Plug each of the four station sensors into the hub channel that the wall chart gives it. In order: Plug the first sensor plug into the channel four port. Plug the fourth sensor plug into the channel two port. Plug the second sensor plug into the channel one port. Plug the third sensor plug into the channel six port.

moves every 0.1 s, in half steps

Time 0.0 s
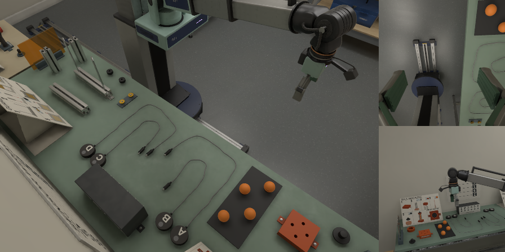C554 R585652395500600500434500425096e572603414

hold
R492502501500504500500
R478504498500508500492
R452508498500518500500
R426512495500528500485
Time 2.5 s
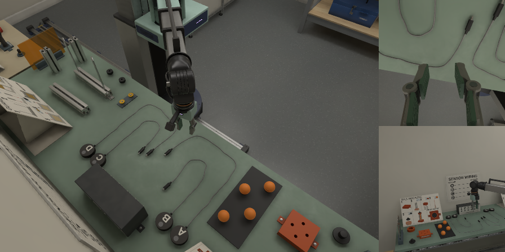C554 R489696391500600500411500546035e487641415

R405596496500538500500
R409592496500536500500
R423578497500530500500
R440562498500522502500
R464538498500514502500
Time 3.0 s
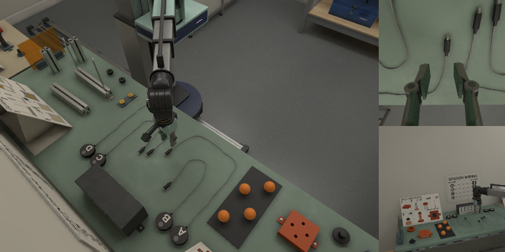C554 R472713390500600500424500565035e472657415

R482520499
hold
hold
R498502500
R500514502500502500500
R499530504500504500500
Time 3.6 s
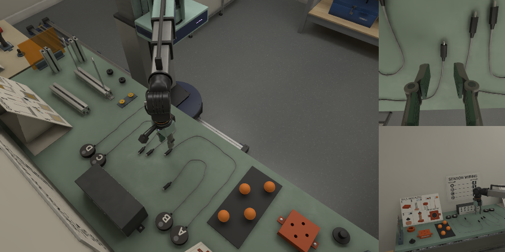C554 R471715390500600500425500566035e470659415

R499556504500506500500
R499576506500508500500
R497580506500508500500
R497570504
R500556502500504500500
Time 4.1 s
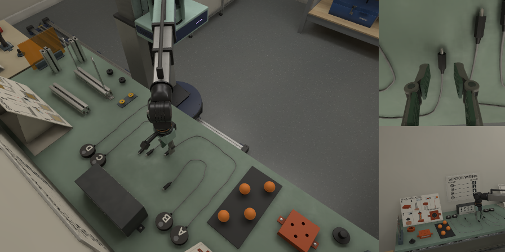C554 R470729391500600500428500570035e470671416

R500544500
R500528500
hold
hold
hold
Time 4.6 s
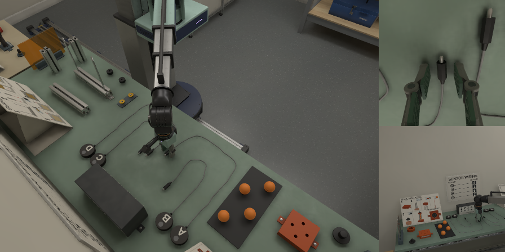C554 R470734391500600500429500570035e470676416

hold
R500500500500500500465
hold
hold
hold
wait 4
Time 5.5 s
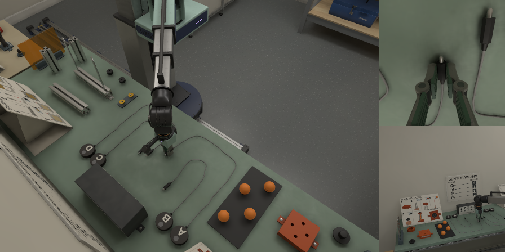C554 R470734391500600500429500570012e470676416

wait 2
R495486495
R486470487
R462452471
R442444451500498500500
R418452433500496500500
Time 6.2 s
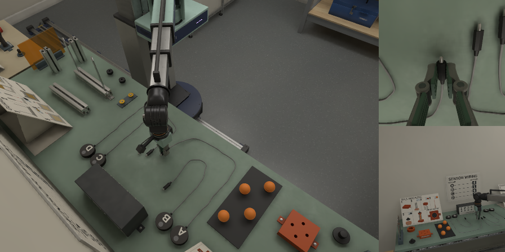C554 R467729388500600500429500570012e466670412

R405468418500494500500
R396484413500492500500
R396494411500492500500
R406500421500494500500
R421504431
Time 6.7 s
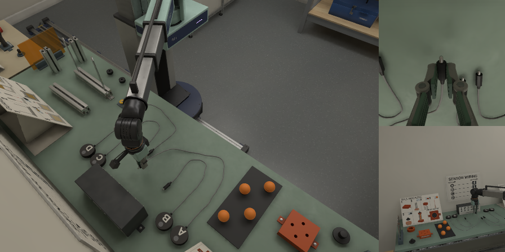C554 R447724372500600500426500567012e448667395

R437504440
R447504446498498502500
R455504454
R462504461
R476504475500500500500
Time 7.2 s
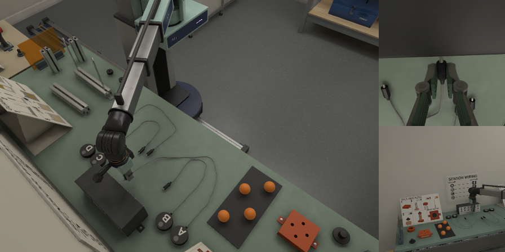C554 R435725360500600500425500566012e438668384

R488502486
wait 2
R500500500
hold
R496500497
R492500490
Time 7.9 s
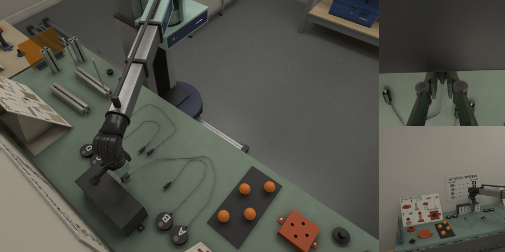C554 R432725357500600500425500566012e436668382

R487500483
R483500479
R484500477
R480502476
R482502477
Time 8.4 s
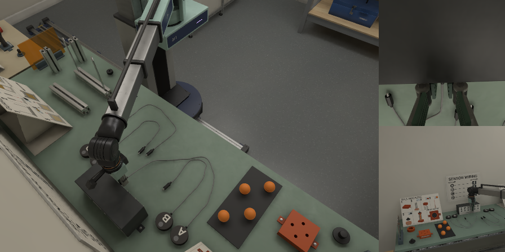C554 R430725355501600501425500566012e434668379

R483502479
hold
hold
R492502488
R497502493
R500502498
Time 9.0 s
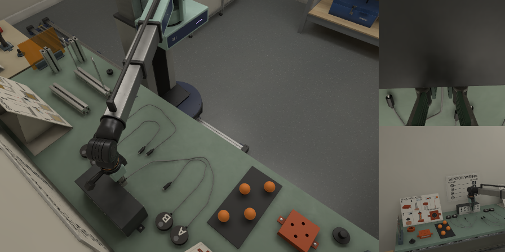C554 R430725354501600501425500566012e433668378

R502502502
R502502502
R502500502
hold
hold
R502500502500500500515
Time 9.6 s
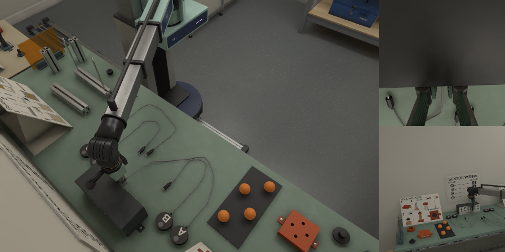C554 R430725354500600500425500566012e434668379

hold
hold
hold
hold
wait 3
R502486502
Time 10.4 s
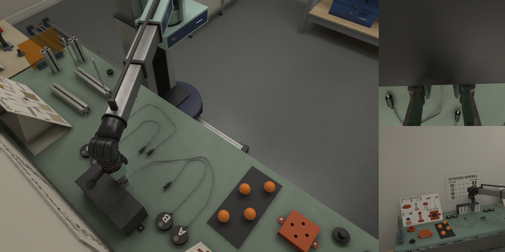C554 R430725354500600500425500566027e434668379

R505472507
R516458525
R530456550
R545472577
R556494599500500500497
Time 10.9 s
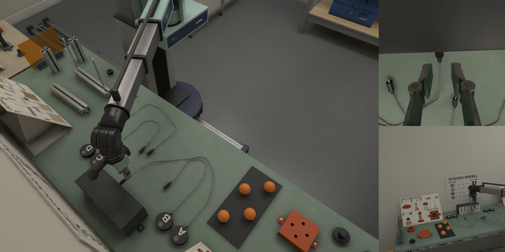C554 R433719359500600500425500566027e438662386

R562512610
R563520615
R562520610
R557520603
R544516583
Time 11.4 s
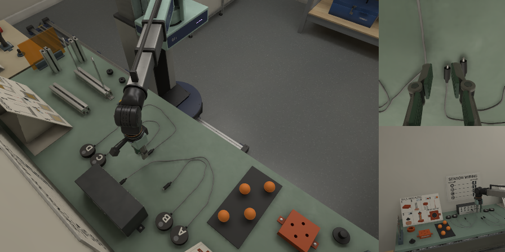C554 R447721384500600499425500566027e450665409

R532512560
R518506534
hold
hold
hold
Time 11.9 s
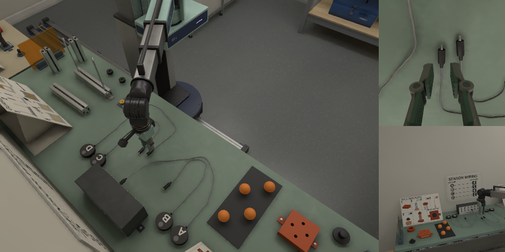C554 R451723392500600500425500566024e453666417

hold
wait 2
R502514500500504500500
R502530500500506500500
R502546500500506500500
R500552500500506500500
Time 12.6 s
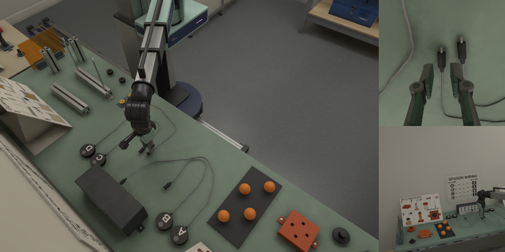C554 R451728392500600500427500568024e453669417

R500550498
R500542500
R500528500
hold
hold
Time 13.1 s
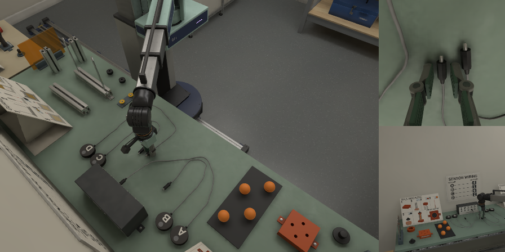C554 R451735392500600500428500569024e454676416

hold
hold
R500500500500500500476
hold
hold
hold
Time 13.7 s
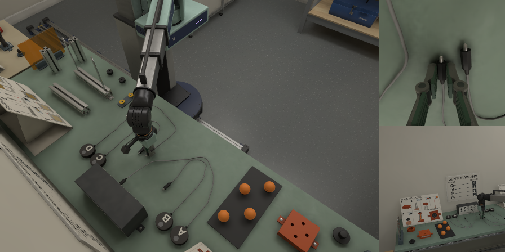C554 R451735392500600500428500569012e453676417

hold
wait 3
R501486494
R503468484
R505446460
R507432434
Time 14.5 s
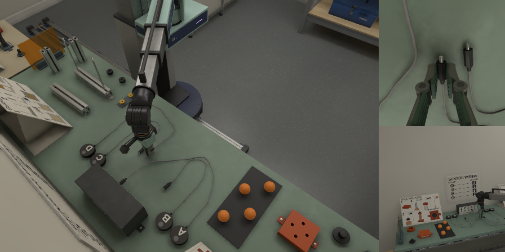C554 R452729388500600500428500569012e454672414

R511440404500498500500
R512456382500496500500
R511478368500494500500
R509492366
R501502378500496500500
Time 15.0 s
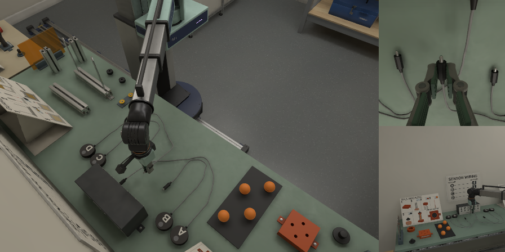C554 R454722363500600500426500567012e455665391

R494508397
R482512416
R476514431
R473514445
R473514457
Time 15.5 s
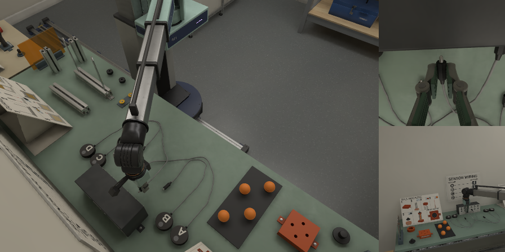C554 R450724347500600500425500566012e452667373

R481510472
hold
hold
hold
hold
R493500493
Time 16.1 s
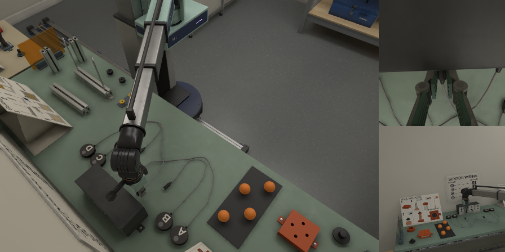C554 R448725345500600500425500566012e450668369

R488500486
R483500481
R481500478
R481500478
R478502476
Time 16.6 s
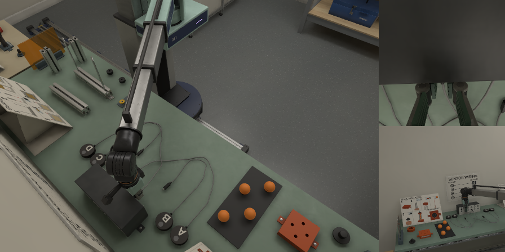C554 R445725342501600501425500566012e448668366

R482502477
hold
hold
R492502488
R497502493
R500502498
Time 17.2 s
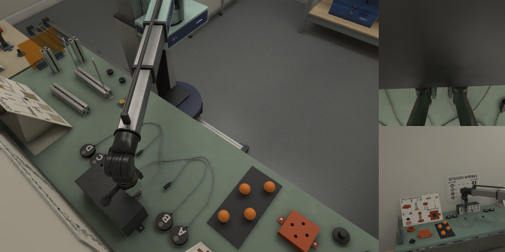C554 R445725341501600501425500566012e447668365

R502502502
R502500502
R502500502
hold
hold
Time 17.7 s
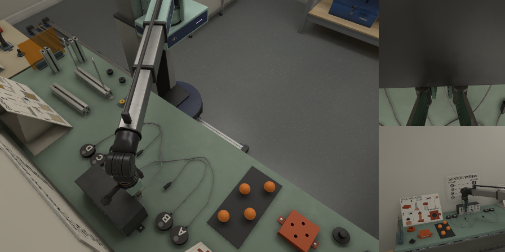C554 R445725341500600500425500566012e447668366

R502500502500500500515
hold
hold
hold
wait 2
R502488502
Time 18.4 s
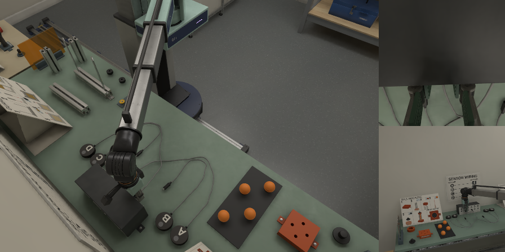C554 R445725341500600500425500566027e447668366

R505474505
R522458514
R543456524500500500503
R571476535
R590500542500500500506
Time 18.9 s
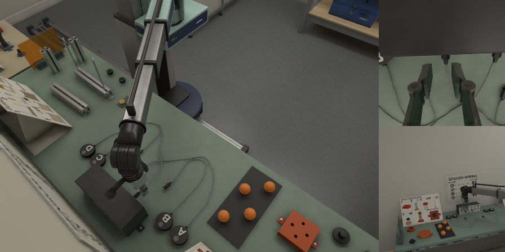C554 R451719345500600500425500566031e453662370

R600518546
R596524543
R577520536
R556514526
R532508514
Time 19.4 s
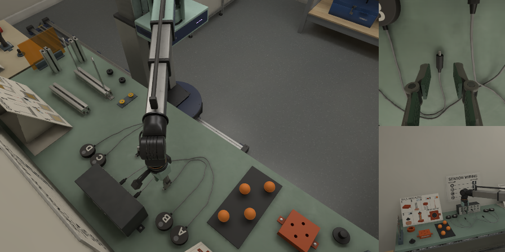C554 R469722353500600500425500566033e469665378

R515504507
hold
hold
hold
hold
R500514500500504500500
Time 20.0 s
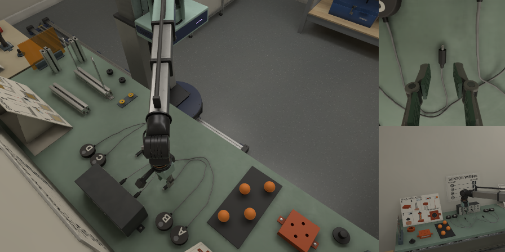C554 R471723354500600500425500566033e470666379

R500530500500508500500
R500546502500510500500
R500552502500510500500
R500548500500508500500
R500542500
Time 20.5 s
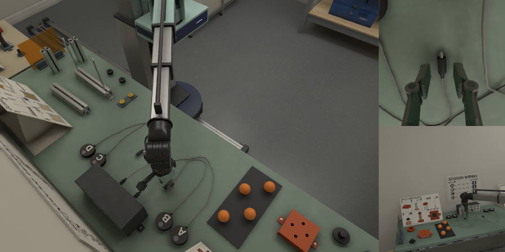C554 R471731354500600500429500571033e470673379

R500528500
hold
R500504500
hold
hold
R500500500500500500467
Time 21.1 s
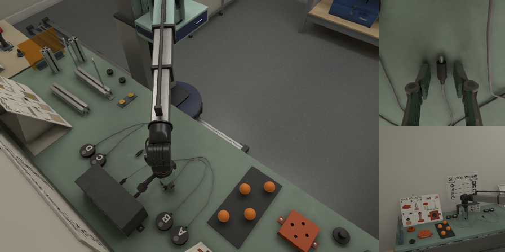C554 R471735354500600500430500571033e470676379

hold
hold
hold
hold
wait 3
R498486498
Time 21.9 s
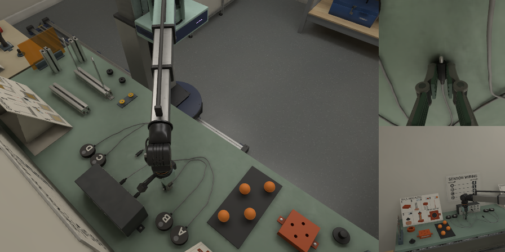C554 R471735354500600500430500571012e470676379

R497468495
R486440487500498500500
R474422475500494500500
R455438458500490500500
R443466443500488500500
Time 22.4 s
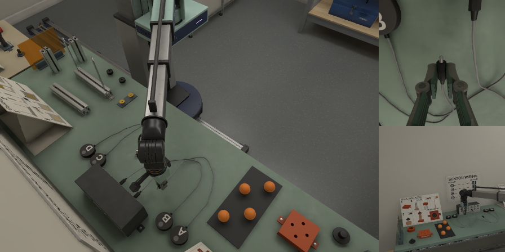C554 R467724350500600500428500569012e467667375

R442496439500490500500
R447512444
R457516454500498500500
R466516464
R480510476
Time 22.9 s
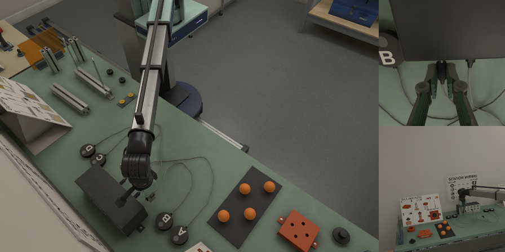C554 R457725339500600500425500566012e458667364

hold
hold
hold
hold
R493500493
R488500486
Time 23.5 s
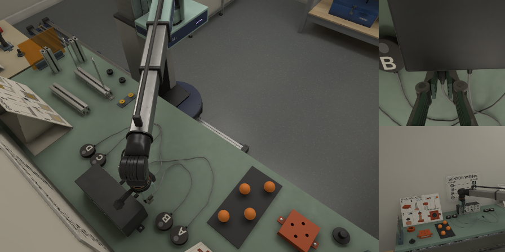C554 R455725338500600500425500566012e456668363

R481500480
R481500478
R481500478
R480502476
R482502477
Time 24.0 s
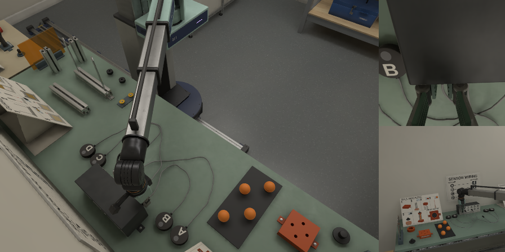C554 R453725335501600501425500566012e454668359

hold
hold
R494502489
R497502493
R500502498
R502500502
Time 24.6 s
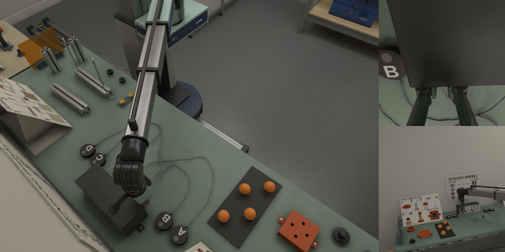C554 R452725334501600501425500566012e453668359

R502500502
R502500502
hold
hold
R502500502500500500515
hold
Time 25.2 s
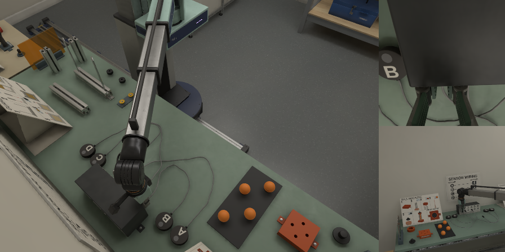C554 R452725334500600500425500566012e454668359

hold
hold
hold
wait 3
R502484502
R503468509
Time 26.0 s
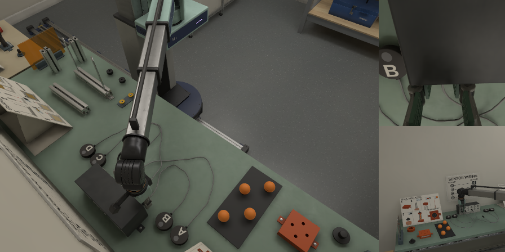C554 R453725335500600500425500566027e454667360

R498456532500498500500
R491456561500498500503
R481472594500496500503
R473492617500494500500
R467508630500494500500
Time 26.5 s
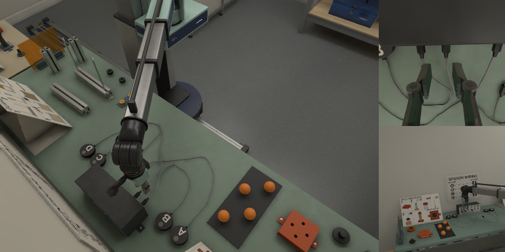C554 R451718345500600500424500565031e452661373

R466516636500494500500
R464516636502494500500
R464516636502494500503
R467516630502494500500
R468514622500494500500
